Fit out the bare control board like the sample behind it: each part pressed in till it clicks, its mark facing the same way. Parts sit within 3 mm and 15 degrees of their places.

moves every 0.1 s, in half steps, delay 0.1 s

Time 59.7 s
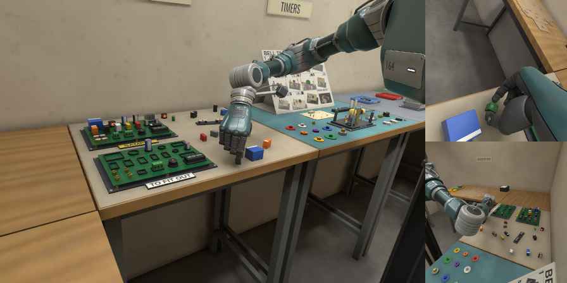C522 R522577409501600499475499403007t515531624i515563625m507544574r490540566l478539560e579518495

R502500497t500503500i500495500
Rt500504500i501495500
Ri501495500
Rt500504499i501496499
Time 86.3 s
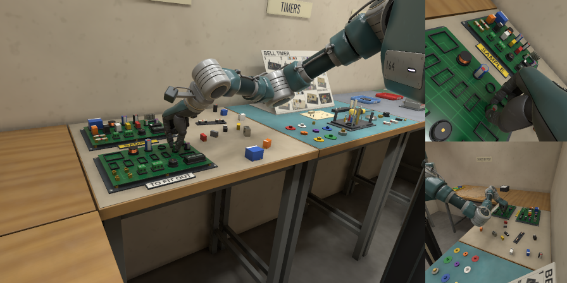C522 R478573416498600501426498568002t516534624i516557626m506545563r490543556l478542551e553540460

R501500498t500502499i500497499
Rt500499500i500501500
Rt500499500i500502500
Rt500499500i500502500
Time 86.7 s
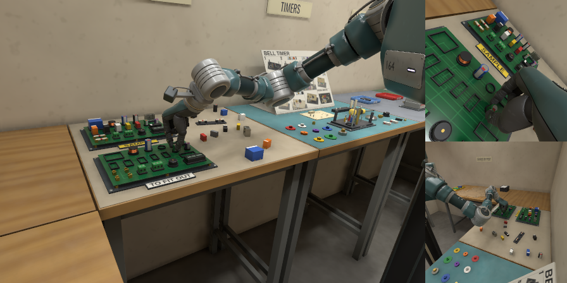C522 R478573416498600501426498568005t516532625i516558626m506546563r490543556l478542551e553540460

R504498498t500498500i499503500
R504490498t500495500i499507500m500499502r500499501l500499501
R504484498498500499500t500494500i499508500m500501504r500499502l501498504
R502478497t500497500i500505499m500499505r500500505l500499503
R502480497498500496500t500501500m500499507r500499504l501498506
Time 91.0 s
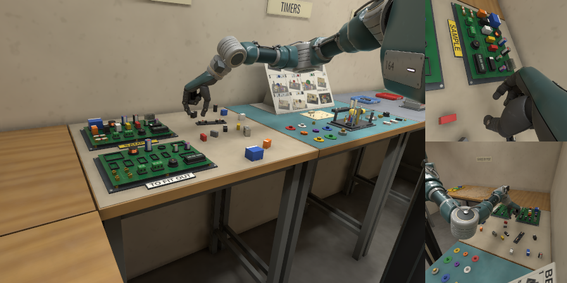C522 R491563468502600507400502509018t515524625i515570626m507543574r490540566l478539560e592511501

R536498631508444498500
R534498627509444501500
R533498622509446501500
R533498619507448500500
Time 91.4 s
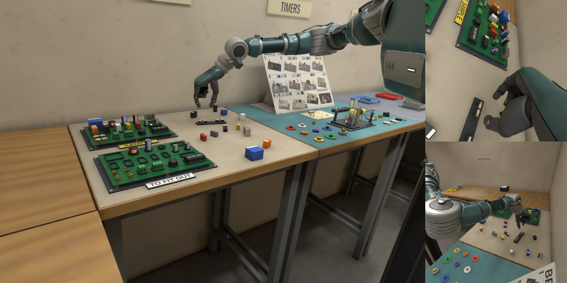C522 R497562495498599513404502471018t515524625i515570626m507543574r490540566l478539560e603500504

R533498619506448502500
R533512622506450502500
R534534625508454503500
R531546603506464502500
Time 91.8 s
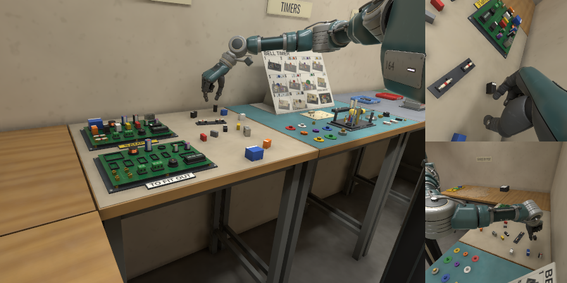C522 R503564521492598516420503441018t515524625i515570626m507543574r490540566l478539560e600503504

R522542571503478502500
R512526535
R507512512
hold
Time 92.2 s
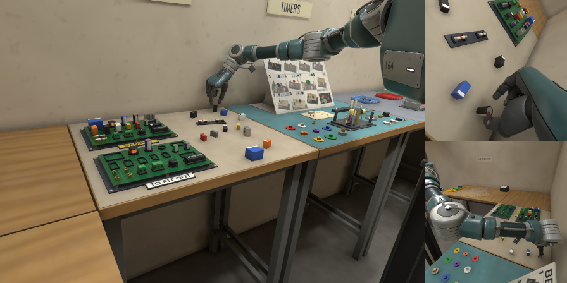C522 R507571534488598516428502430018t515524625i515570626m507543574r490540566l478539560e595508502

hold
R502498497
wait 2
R502496497
hold
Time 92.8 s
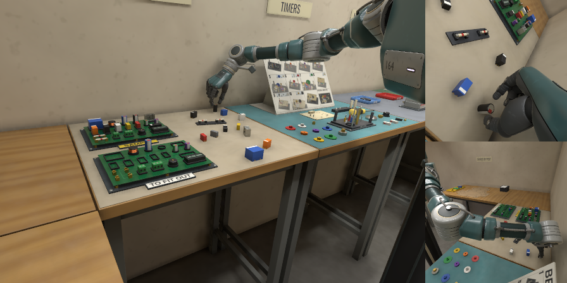C522 R507572534488598516428503430018t515524625i515570626m507543574r490540566l478539560e595508502

hold
hold
R503512495500498500500t500505500i500496500
R503524495500496500500t500507500i500495500
R502520497i500495500
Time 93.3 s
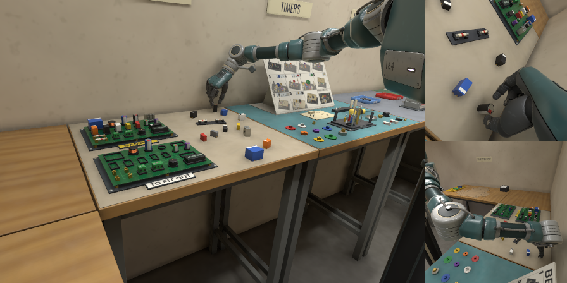C522 R507573534488598516429503430015t515526625i515568626m507543574r490540566l478539560e594509502

R503506499t500506500i500494500
Rt500506500i500494500
Rt500505500i500494500
Rt500502499i500498499
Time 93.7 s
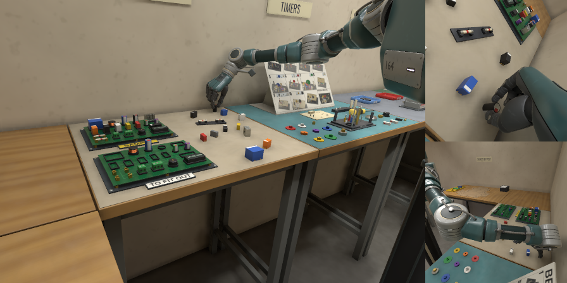C522 R507575534488598516429503429005t515533625i515562626m507543574r490540566l478539560e594510501

Rt500506498i501493498m500500499r500500499l501500499
Rt501512496i502488496m500500497r500500497l501500497
Rt502515495i503485495
Rm500500497r500500497
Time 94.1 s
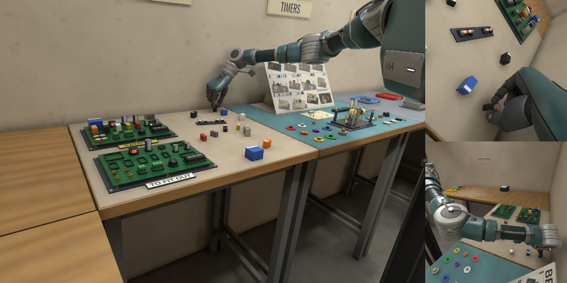C522 R507575534488598516429503429003t515533625i516560625m507543572r490540564l479539558e594510501

Rt501515495m500500497r500500497l501501497
Rm500500497
R499486487500502500500m500500497r500500497
R493466471500506500500t502514496i501485495m500500497r500500497l500500498
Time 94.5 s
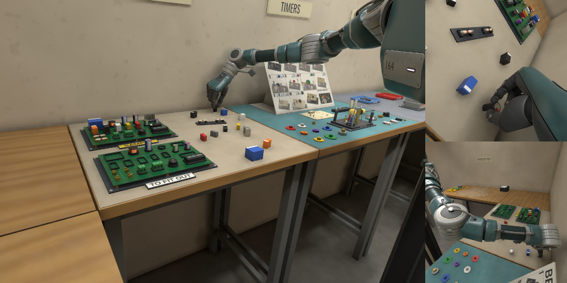C522 R507575534488598516429503429003t514534624i517560626m507544569r491540561l479540555e595509502

R482450442500520500500
R468446405502536501500m500500497r500501498l500500498
R462460382500548500500
R460480381499552502500
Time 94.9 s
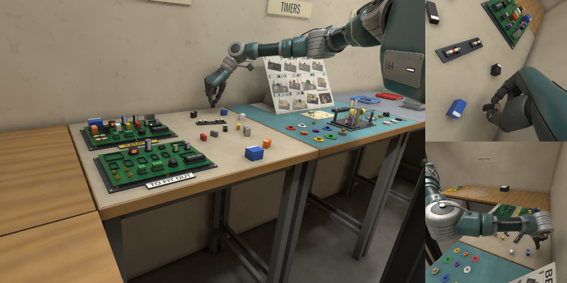C522 R502566521491598518418504442003t514534624i515560626m507544565r491540558l479540553e602502504

R462494389498552503500t503515495m500501498r499501499l500501499
R463498395498552503500
R464498396499552502500
R462500392499554502500r500501499l500501499
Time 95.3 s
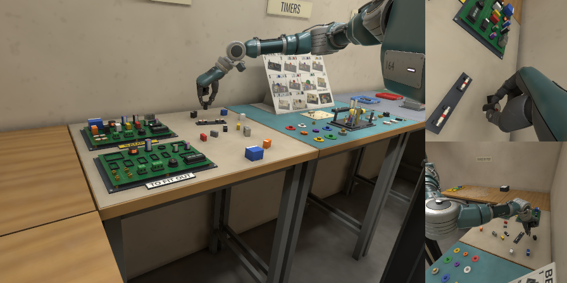C522 R495565499498598519403503475003t515534624i515560626m507545563r490541557l479541552e599504503

R456498383499560502500
R453498374499566502500
R452498368501568503500
R452498368501568503500
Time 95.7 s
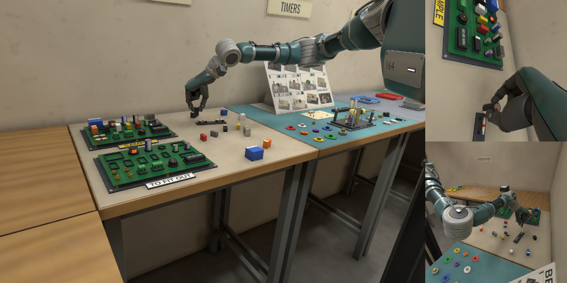C522 R486565475506598518401503516003t515534624i515560626m507545563r490542556l478541551e581520495

R455498368502568501500e368562403
R454500369500568500500e365544389
R454500369502568501500e371532373
R455502370502566501500e383522360
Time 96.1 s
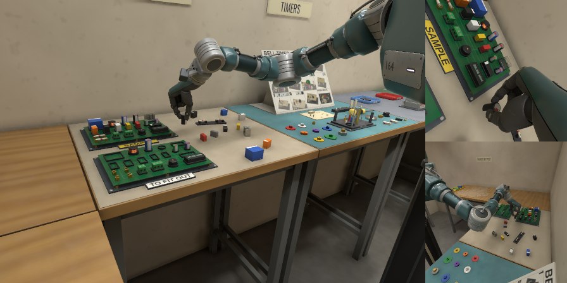C522 R477565449513598513419503559003t515534624i515560626m507545563r490542556l478541551e555530473

R456502369500560500500
R463508383500548500500
R474518414501532498500
R487522452503516499500
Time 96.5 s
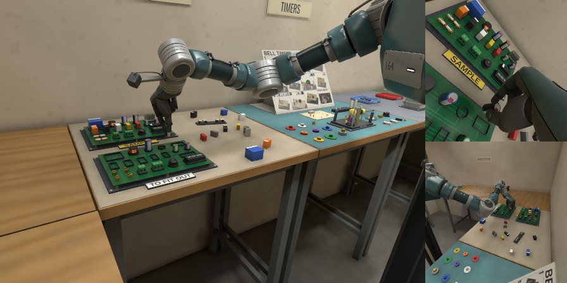C522 R469566424517598508447502585003t515534624i515560626m507545563r490542556l478541551e539532447

R495514482
hold
hold
R502500497
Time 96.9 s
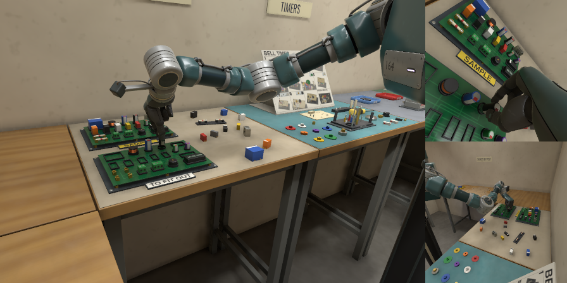C522 R467568420518598508451501587003t515534624i515560626m507545563r490542556l478541551e538532444

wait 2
R501500498
hold
R501500498500502500500
hold
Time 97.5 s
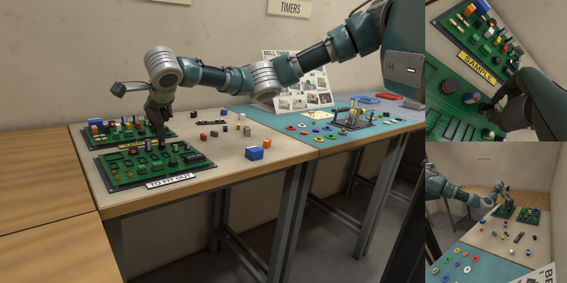C522 R467569420518598508451502587003t515534624i515560626m507545563r490542556l478541551e538532444

hold
R501502498
R501506498499498502500
R503510499
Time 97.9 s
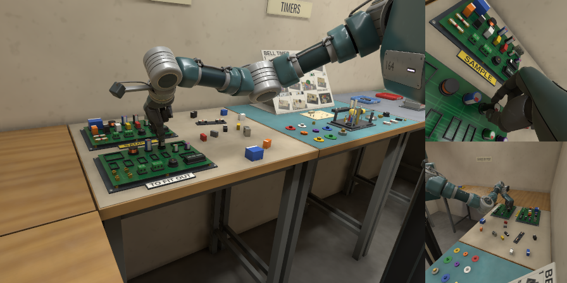C522 R467569420518598508451502587003t515534624i515560626m507545563r490542556l478541551e538532444

R503510499
R501510498
R501508498
hold
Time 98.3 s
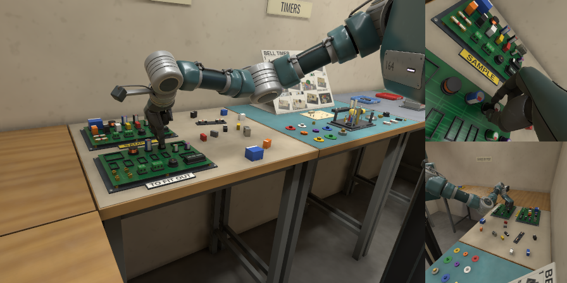C522 R467571420517598508451502587003t515534624i515560626m507545563r490542556l478541551e539533444

hold
R501502498t501507498i501492498
R502500497t500500501i500500501
Rt500499500i500501500
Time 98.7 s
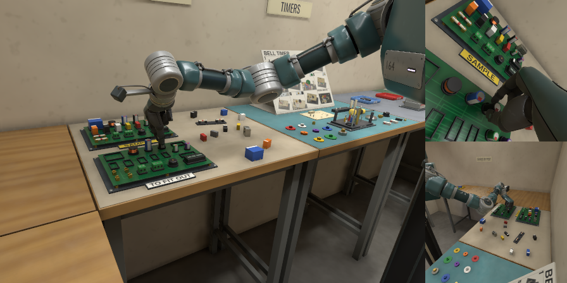C522 R467571420517598508451502587004t515533625i515561626m507545563r490542556l478541551e539533444

Rt500499500i500501500
Rt500498499i500502499
R503498499t500497499i499503499
R504488501496500509500t500494500i499506499m500500503r500500503l500500502
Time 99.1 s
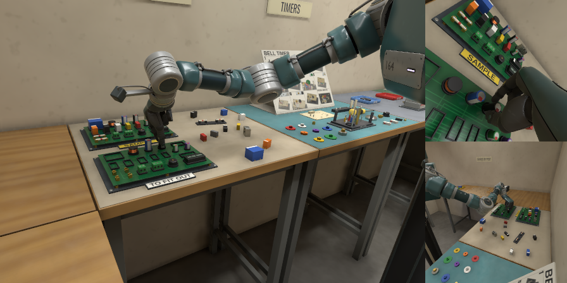C522 R467571420517598508451502587008t515531624i515563626m507545563r490542556l478541551e539533444

R507478500492500519500i499504500m500500505r500499504l500499503
R511474502489500527500i500502500m500497506r500497505l501498506
R509476501489500524500m499499506r500499506l500499504
R506486502492500516500m499501504
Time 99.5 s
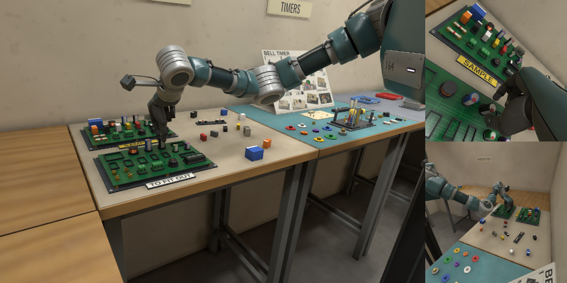C522 R468567420502600501451500587014t515526625i515568625m507542569r490540562l479540556e544536450

R501492498m499501504r500501503l500500502e502498511
Rm500500502r500500502
Rm500500502
Rm500500502l500500502
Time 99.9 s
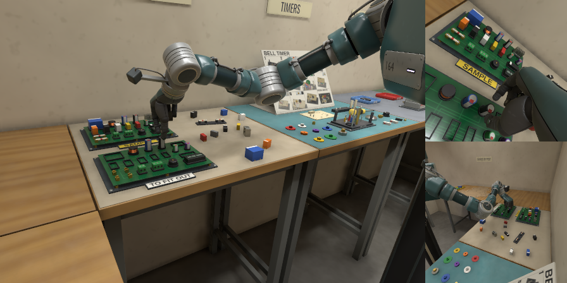C522 R468566420500600499451501587014t515526625i515567625m506543573r490540565l478540558e544536451

R503500499t500506500i500495500r500500501l501499502
R504502501
Rt500506500i500495500
Rt500505500i500495500
R501500498t500505500i500495500
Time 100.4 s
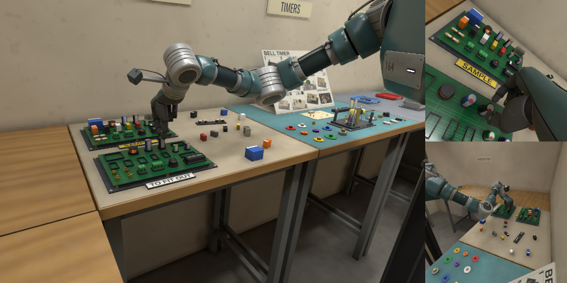C522 R468567421500600499451501587006t515532625i515563625m506543574r490540566l479539560e544536451

Rt500505500i501495500
Rt500505500i501495500
Rt500505500i501495500
Rt500506500i500495500
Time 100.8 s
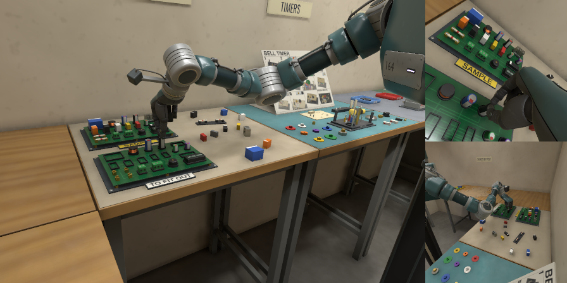C522 R468567421500600499451501587000t515538625i516557626m506543574r490540566l479539560e544536451

Ri500495500
R502500497t501507498i501494498m500500499r500500499l500500499
R502504497t501515495i502486495m500500497r500500497l500500498
R504510498t502521491i504480491l500500497
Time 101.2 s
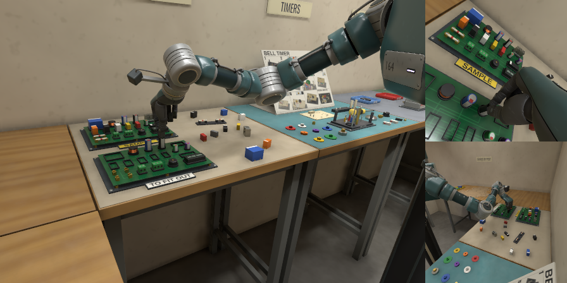C522 R468567421500600499451501587000t515542625i516553626m506543574r490540566l479539559e544536451

R506518499t502515495i503486495m500500497r500500497
R506526499501500498500t501508497i501492497m500500497r500500497l501500497
R506534499l500501498
R507536497r500501498
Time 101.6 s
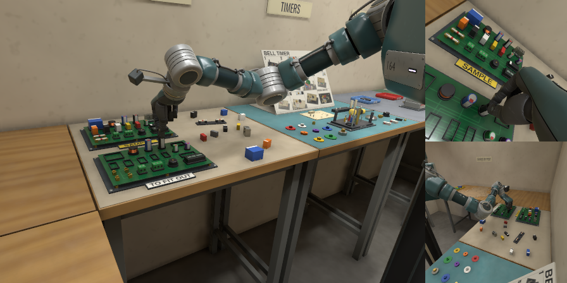C522 R468567421498600500451500587000t515543625i517553626m506543570r490540562l479539556e545537451

Rr500501500
hold
Rl500500501
hold
R507532497
R504514498499500497500t501502499i500497499m500500502r500500501l501500501
R503494499500500500500t501492500i499507500m500500504r499500502l500500502
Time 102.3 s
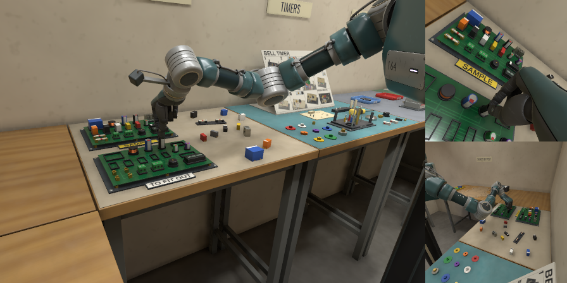C522 R468567421498600500451499587000t514542624i516553626m506543569r490541562l478540556e545537451

R508476510t501485500i499513500m500500505r500498503
R517456528i499514500m500500502r500499503l500500502
R531440565500504500500t500490500m500500502r500500502e518478558
R543440597500506500500l500500501e534474579
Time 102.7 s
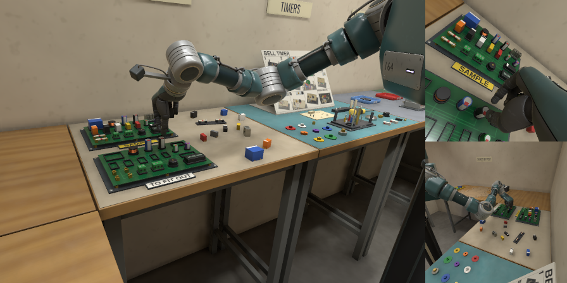C522 R470562425498600500451499587010t515529624i516565625m506543574r490540565l478540558e546535457

R547458619501508498500r500500501l500500501e550480587
R548484622499510497500e560488582
R548500622499512497500
R549506620501512498500
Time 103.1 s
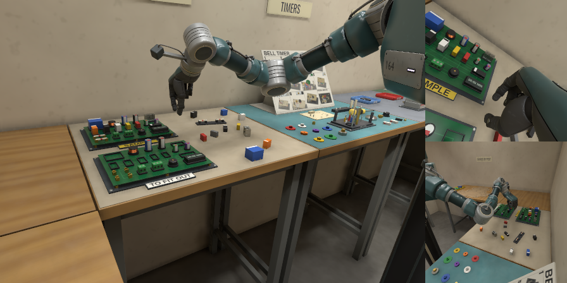C522 R478555449498600499456500590014t515526624i515567625m506543575r490540566l478540559e558532474

R549528620501512498500
R549552620501512498500
R549572620501508498500e587492554
R546578614501506498500e582488546
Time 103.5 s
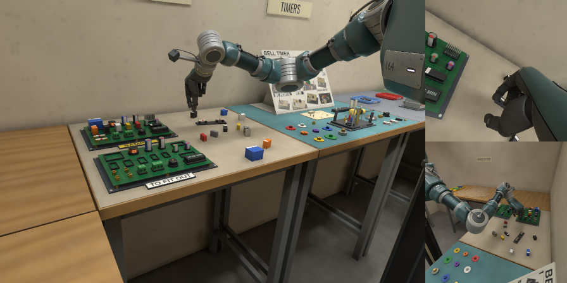C522 R488563474500600499464500593014t515526624i515567625m506543575r490540566l478540559e575531486

R535560584500504500500
R521540551
R508516520
R504506505
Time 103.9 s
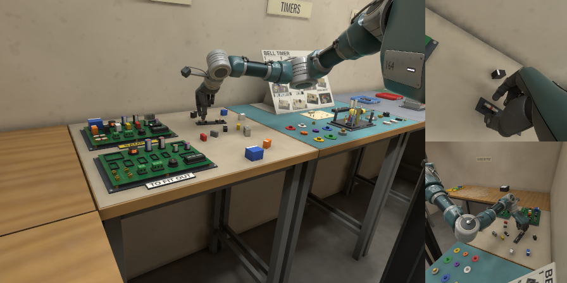C522 R494574490500600499466501594014t515526624i515567626m506543575r490540566l478540559e583529490

hold
hold
hold
R502512497t500505500i500495500
R502522497
